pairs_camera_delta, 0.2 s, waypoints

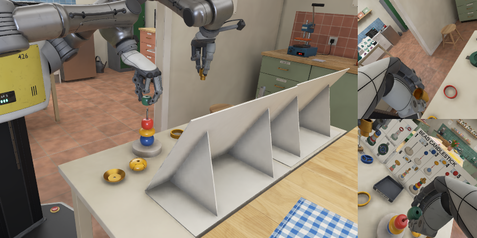R -98 -64 850, -5 92 40, 86 24 -45, 25, tips 15 27 134, 26 68 135, 6 68 135, -11 47 60. L 86 -174 964, -5 91 40, 27 40 -88, 20, tips 15 -28 134, 27 -64 136, 7 -65 135, -11 -47 60. Base. Camera 473, 5 -91 -40

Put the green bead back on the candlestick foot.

R: position x=+1 y=+5 z=+1 grip=-15 thumb thumb_x=+0 thumb_y=+12 thumb_z=-3 index index_x=-1 index_y=-5 index_z=-1 middle middle_x=+0 middle_y=-5 middle_z=-2 ring ring_x=+0 ring_y=+0 ring_z=+0 | L: position x=+0 y=+0 z=+0 grip=-15 thumb thumb_x=-5 thumb_y=-13 thumb_z=-3 index index_x=-2 index_y=+8 index_z=-3 middle middle_x=+0 middle_y=+4 middle_z=-2 ring ring_x=+0 ring_y=+1 ring_z=+0 | base forward=+0 left=+0 turn_left=+0.0
